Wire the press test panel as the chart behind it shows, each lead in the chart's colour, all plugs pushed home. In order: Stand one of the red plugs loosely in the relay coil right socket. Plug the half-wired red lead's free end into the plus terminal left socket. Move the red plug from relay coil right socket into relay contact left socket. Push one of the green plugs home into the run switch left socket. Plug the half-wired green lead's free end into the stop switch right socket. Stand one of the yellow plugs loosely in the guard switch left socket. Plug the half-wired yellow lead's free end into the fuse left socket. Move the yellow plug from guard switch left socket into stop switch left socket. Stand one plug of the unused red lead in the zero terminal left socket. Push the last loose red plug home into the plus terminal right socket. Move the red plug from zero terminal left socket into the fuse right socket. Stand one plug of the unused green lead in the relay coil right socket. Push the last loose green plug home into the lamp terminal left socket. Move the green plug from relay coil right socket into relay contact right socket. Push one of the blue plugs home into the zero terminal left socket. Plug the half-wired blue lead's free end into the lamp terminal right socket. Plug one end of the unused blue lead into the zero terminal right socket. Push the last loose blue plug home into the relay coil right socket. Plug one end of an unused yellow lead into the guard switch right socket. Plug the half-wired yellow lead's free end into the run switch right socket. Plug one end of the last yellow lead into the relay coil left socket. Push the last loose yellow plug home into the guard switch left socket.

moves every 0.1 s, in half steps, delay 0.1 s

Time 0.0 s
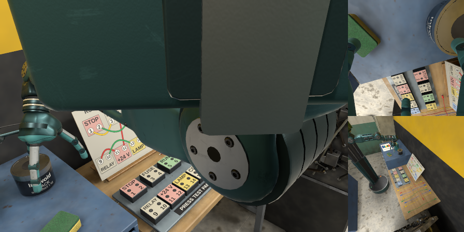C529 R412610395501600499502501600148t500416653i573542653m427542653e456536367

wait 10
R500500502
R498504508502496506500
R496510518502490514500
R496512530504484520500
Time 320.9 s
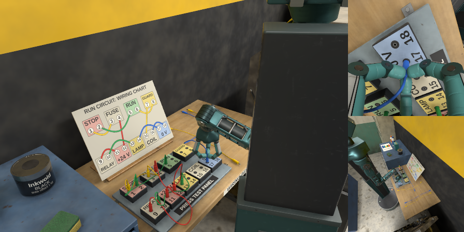C529 R526671475500600500480500402005t500490636i509505637m490506637e578626426

R501522502
R500528503
hold
hold
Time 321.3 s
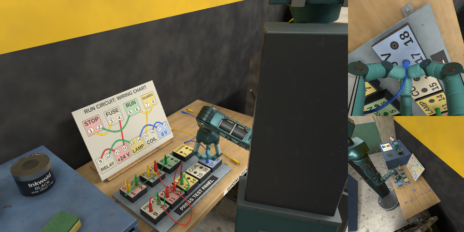C529 R526671475499600501480500402005t500490635i510506637m490506637e579626426

R500514500499500498500t500523480i471483465m530483465
R500502500500500500500t500515487i478487476m523487476
R500496500t500499496i496498492m505497492
R500488500t500486502i511506499m490506499
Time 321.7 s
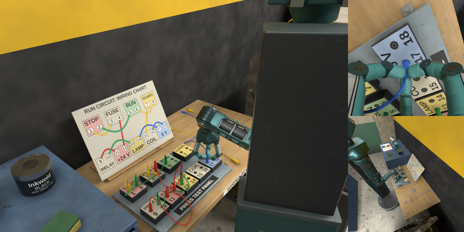C529 R526671475499600500480500402005t500490636i509505637m490506637e579626426

R500466500t500483502i513508499m487508499
R502446499500502503500t500486502i515508503m485509503
R503438500500518517500t500495500i506504502m493504502
R502440503500534532500t500503500i497498501m503498501
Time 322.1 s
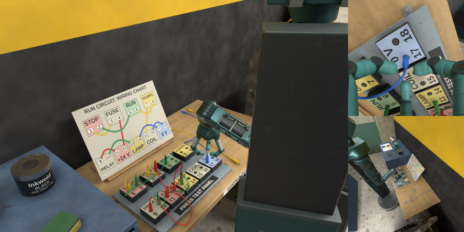C529 R526664475498600501480500402032t500474637i520512636m480512636e578626427

R505450507502546540500i496498500m504498500
R506458513502552548500t500505500i496498500m504498500
R507466520502556550500t500507497i494497496m505497496
R506476530502556550500t500501500i499499500m501499500
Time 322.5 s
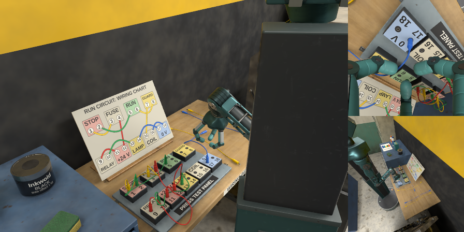C529 R526652478465593509447488416026t500478637i518511636m482511636e584626422

R504488537500556549500t500502498i495497497m505497497
R503496542500558549500t500499501i502501502m499501502
R503502542499558547500
R503506542498558548500
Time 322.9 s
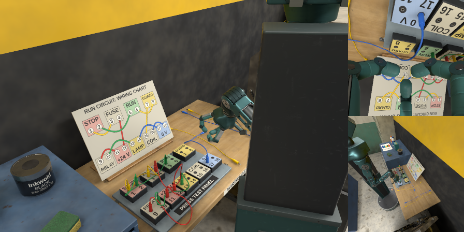C529 R526649486441575529425463445021t500481636i516509635m484509635e589624415

R502508540498560548500
R502510540496560547500
R502510540496560547500
R502508540496560547500
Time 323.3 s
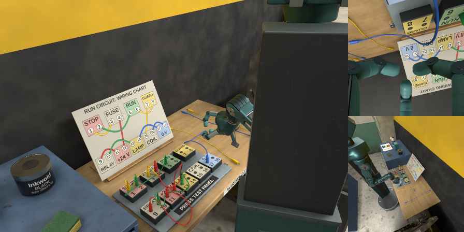C529 R526650496437554556427434481023t500480636i518510637m483510637e591624411

R499506540495560545500
R499504540494560546500
R499504540494560546500
R499508540492560545500
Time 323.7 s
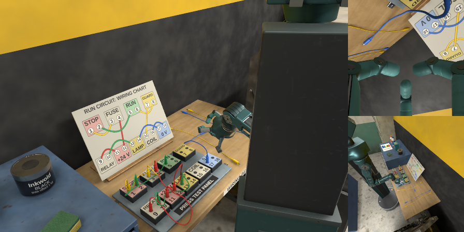C529 R526651506452537580453412512024t500480636i518510637m483510637e589624415

R498512538491560546500
R498518538490562544500
R498520538490562544500
R498520538490560544500
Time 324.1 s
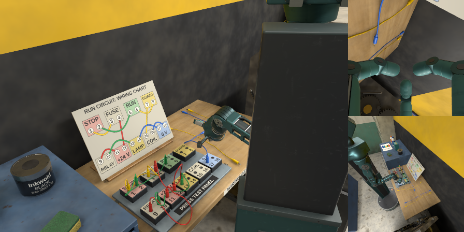C529 R526654515482531593495405531024t500480636i518510637m483510637e583626422

R498522536488560545500
R498522536487562544500
R498520536487560544500
R499520537487560544500
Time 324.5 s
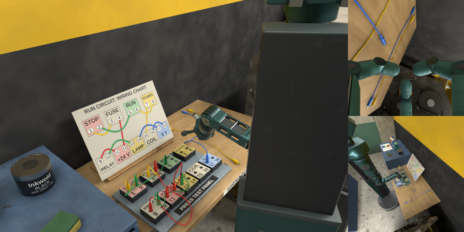C529 R527659523514539591541414530024t500480636i518510637m483510637e573626432

R499522537486560542500
R499520537484562543500
R499520537484560543500
R501520539484560543500
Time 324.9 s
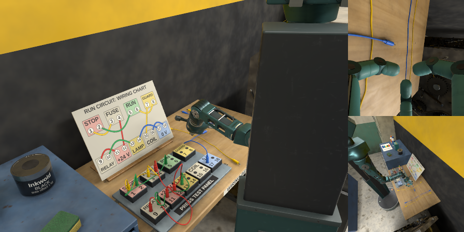C529 R527664531537557573576436511024t500480636i518510637m483510637e563623444

R501520539484560543500
R502520538484560543500
R502520538484560543500
R503518535485554540500
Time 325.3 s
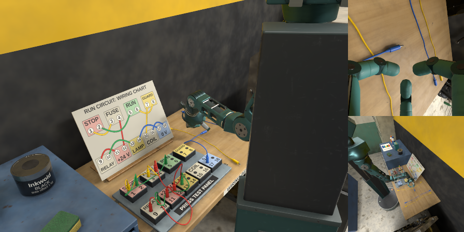C529 R527669537544575549590460482024t500480636i518510637m483510637e558619453

R501510522489534525500
hold
hold
hold
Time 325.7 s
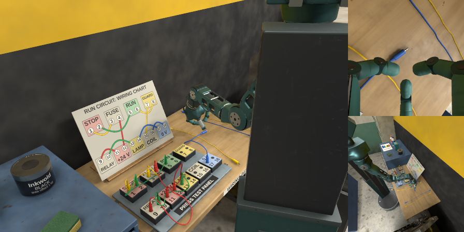C529 R527671542539587531588474461024t500480636i518510637m483510637e556616461

hold
R508518511503500500500
R513536522503502500500
R516548526500504500500
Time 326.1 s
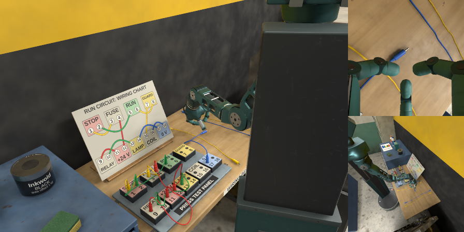C529 R528674543539586532588475460024t500480636i518510637m483510637e556615463

R513552522500504500500
R508546511
R502536503
R500522500
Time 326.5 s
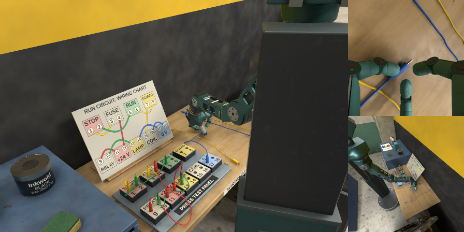C529 R530684547540586531587475458024t500480636i518510637m483510637e555612467

R502510499
R502504499
hold
hold
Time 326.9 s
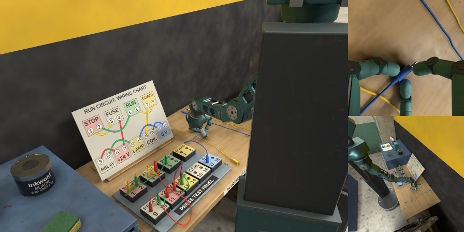C529 R530686547540586531587475458023t500480636i518510637m483510636e554612467

Rt500503500i497499500m502499500
Rt500505500i496497500m504498500
hold
Rt500504500i496498500m504498500
Rt500500499i498499498m502499499
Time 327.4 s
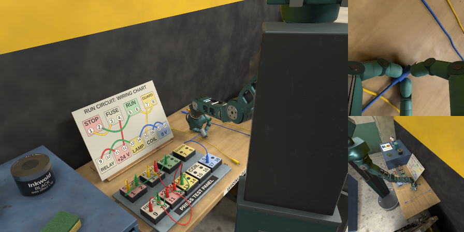C529 R530686547540586531587475458015t500485636i514508637m486508636e554612467

Rt500502498i495497497m504498497
hold
R500496500t500503499
R500488500m504497497
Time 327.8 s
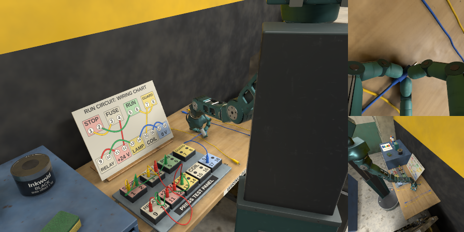C529 R531686547540586531587475458010t500485636i509505634m487507635e555612467

R500478500t500503499m504497498
R500470500i500500501
R500464500t500502499i502501502m502498499
R500464500t500503498m503497498
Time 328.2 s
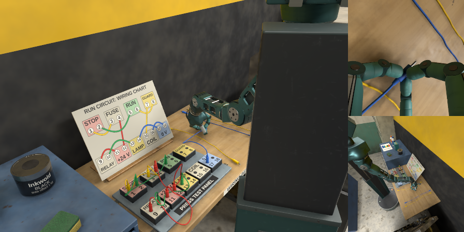C529 R530680547539586531588475458010t500486636i509505634m487507636e556614465

R500478500m503497498
Rt500502498m502498498
Rm502497498
Rt500503498i499499499m503497497
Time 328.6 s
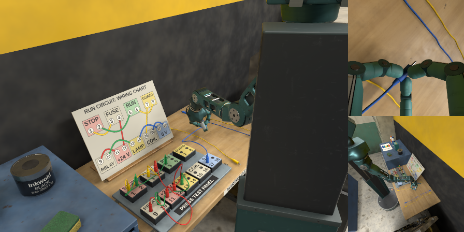C529 R530677547540586531587475458011t500486636i510506635m487507636e556614465

Ri498499499m504496497
R500498500m504496497
R500488500m504496497e500490500
R500472500m504496497e500474500
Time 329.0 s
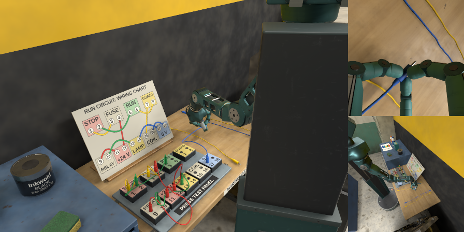C529 R530676547540586531587475458010t500486636i509505635m488507636e556613465

R500460500m504496497e502462499
R502456499m503496497e502460499
R502458499i501500500m503496497e502460499
R500470500i501500500m503496497e500462500
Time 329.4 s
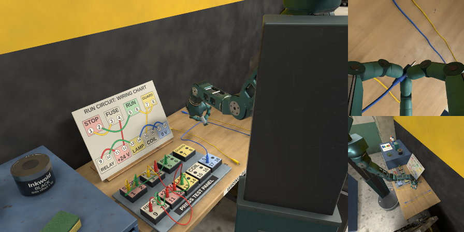C529 R531667547540586531587475458009t500486636i509505634m488507636e556605465

Rm504496497e498478501
R500498500i502500501m503496497
Rt500502499i502501502m502497498
Rm502497498
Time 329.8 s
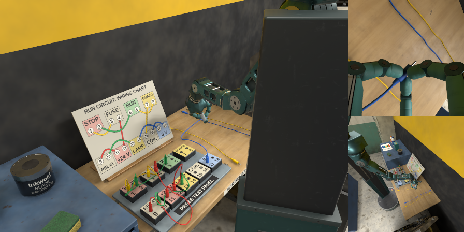C529 R531665547540586531587475458010t500486636i510506635m488507636e556602465

Ri501500501m502497498
Rm502497498
Rt500503498i500499499m503497497
Rt500504498i498498499m504496497
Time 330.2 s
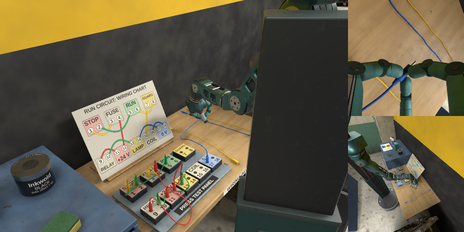C529 R531665547540586531587475458011t500486636i511506636m488507636e556602465

R496500498i498498499m504496497 B501500498
R494500495i499499500m504496497 B502500496
R491500491500498500500i500499500m504496497 B504500493
R489500488i501500500m504496496 B505500490
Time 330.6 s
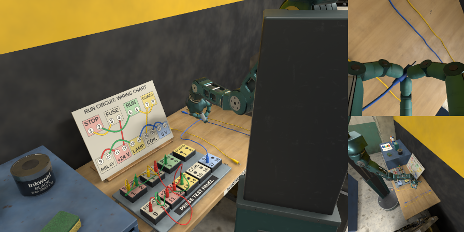C529 R531665547540586531587475458010t500486636i510506635m488507636e556602465

R487500485500498500500t500503498i501500501m503496497 B506500487
R481500481500496500500i501500501m503496497 B507500484
R474500479500496500500t500502498i502500501m502497497 B509500483
R468500474500496500500i501500501m503496497 B510500481
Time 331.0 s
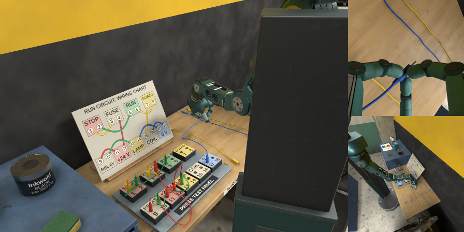C529 R533665548540586530586475456010t500486636i510506635m487507636e559603466

R465500472500494500500t500503498i501499500m503496497 B511500479
R460500470500492500500i499499500m504496497 B511500478
R457498468500492500500i499499499m504496497 B512500478
R454500466498492501500m504496497 B512500477
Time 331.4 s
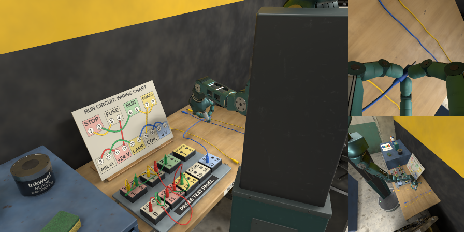C529 R535665548541586530586475455010t500486636i510506635m487507636e562605468

R452500465499492501500i500499499m504496496 B512500476
R452500466500492500500i500499500m504495497 B512500477
R451500467500492500500i500499500m504495496 B512500478
R450500468500492500500i500499500m504495496 B511500478
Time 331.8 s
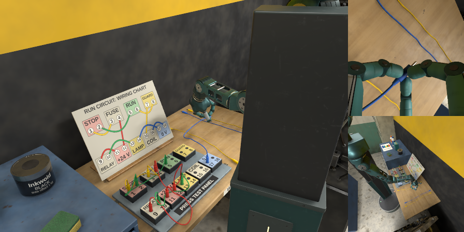C529 R535665549541586530586475455010t500486636i510506635m488507636e565605470

R453500468500492500500t500504497i500499500m504495496 B511500479
R455500469500492500500i501499500m504495496 B510500481
R457500473499492501500i501499500m504495496 B509500483
R461500474499492502500i501499500m504495496 B508500486
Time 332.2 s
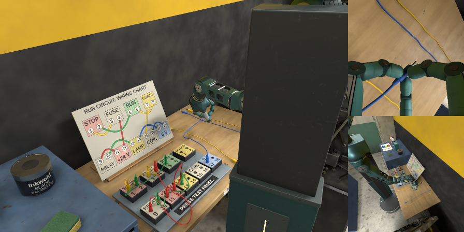C529 R535665549541586530586475455010t500486636i510506635m488507636e567605472

R464498477500492500500i501499501m504495497 B507500488
R470500480500494500500i500499501m504495497 B505500490
R474500484500496500500i500499501m504495497 B504500493
R480500489500496500500i500499500m504495496 B503500496
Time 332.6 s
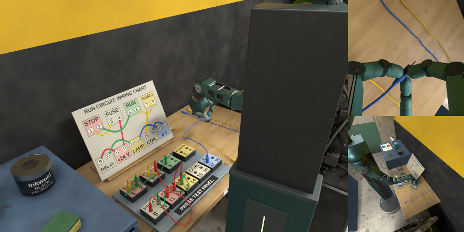C529 R533665548540586530586475456010t500486636i510506635m488507636e567606472

R485498493500496500500i500499500m504495496
R489500494i500499500m504495496
R491500495500498500500i500499500m504495496
Ri500499500m504495496
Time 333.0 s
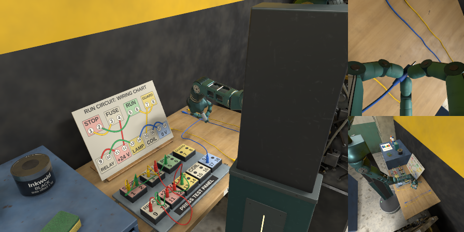C529 R531665547540586531587475458010t500486636i510506635m488507636e567605473

R497498500i500499500m504495496
Ri500499500m504495496
R500500500i500499500m504495496
Ri500499500m504495496
R502500501t500503498i500499500m504495496
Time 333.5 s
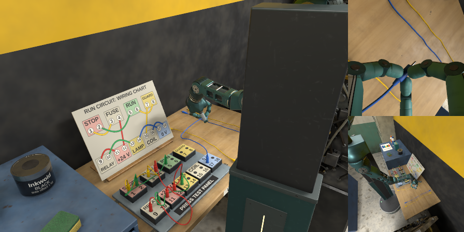C529 R531665547540586531587475458010t500486636i510506635m488507636e567605473

Ri500499500m504495496
R500500500i500499500m504495496
Ri500499500m504495496
Ri500499500m504495496
R502496497500498500500i500499500m504495496
R516482480500490500500i500499500m504495496
R535468462500478500500i500499500m504495496
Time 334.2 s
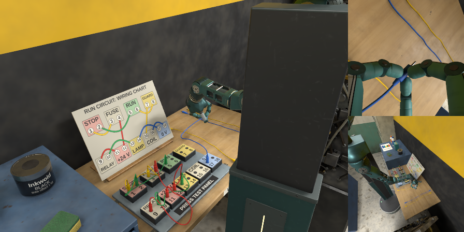C529 R531664547539586532588475460010t500486636i510506635m488507636e569607470

R552454444500468500500t500504498i500498500m504495496
R560446430500464500500t500504497i499498499m505495495
R563450420501458498500t500505497i498498499m505494495
R563460417504452495500i499498499m505494495
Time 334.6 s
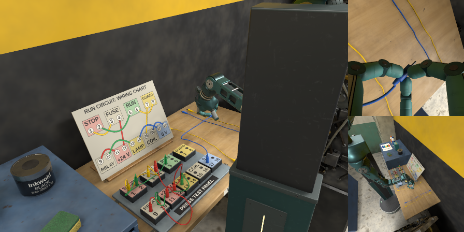C529 R542654534529586541595476482010t500486636i510506635m488507636e584613454

R560466412507448495500t500504497i500498499m505494495
R552470409509448495500i501499500m505494495
R532474408509448495500t500503498i502499501m504494496
R510476411508448496500t500504497i502499501m504494495
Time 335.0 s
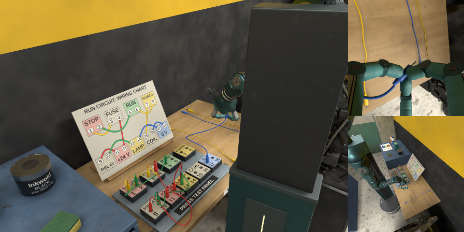C529 R553647517515583553595473514009t500486636i509505634m488507636e596614437

R485480419508448499500i501499501m505494495
R463484430508448499500t500505497i500499501m506494495
R454486438508448499500i500498500m506493494
R450488440507448501500i499498500m505493495
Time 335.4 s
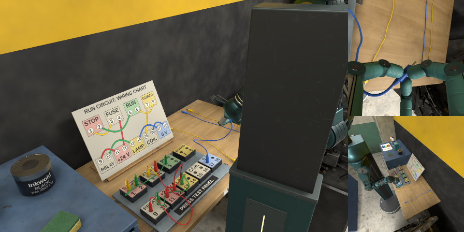C529 R549642498490578561580469552010t500486636i510506635m488507636e610609423

R444490432500452500500t500504497i500498500m505494495
R438492423492458497500i501499500m505494495
R435496418491460495500t500503498i502499501m504495496
R436504413489460494500i502499501m504495496
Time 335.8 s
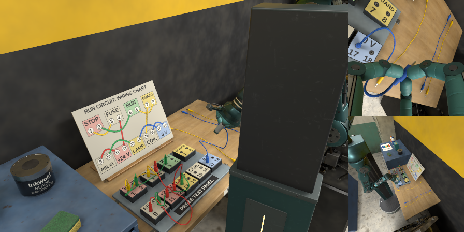C529 R536640482471579554556469576009t500486636i510506635m488507636e614610430

R444516410483468489500i501499501m504495496
R456528407477476484500t500504497i500499500m504495496
R465540409475480480500i500498500m504495496
R471544411476482479500i500498500m504495496
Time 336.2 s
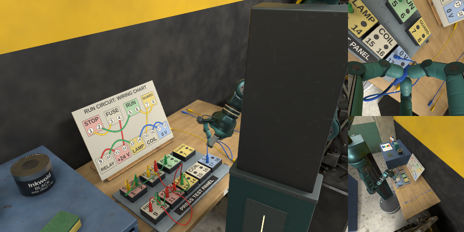C529 R525644461468588536534475591010t500486636i510506635m488507636e608612440

R478540424479484481500i500498500m504495496
R485532442483488486500i500499500m504495496
R492518468489494491500t500503498i501499500m504495496
R497504490i501499500m504496496
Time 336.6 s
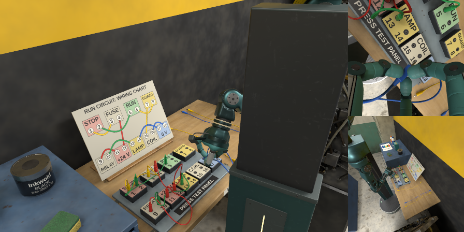C529 R521652446476595521521484596010t500486636i510506635m488507636e601614443

R500500500t500502498i502499500m503496497
Rt500503498i501499501m503496497
Ri501499501m504496497
Rt500504497i499498499m505495496
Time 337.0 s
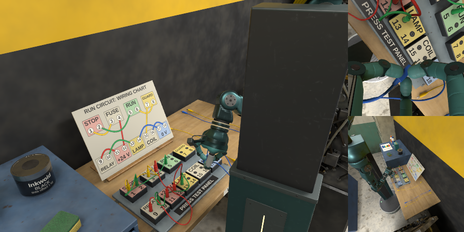C529 R521653445477595520521484596010t500486636i511506636m488507636e601614443

Ri499498499m505495496
R500502500i499498499m504495496
R494516498495500496500i500498500m504495496
R491532495490500490500i500499500m504495496
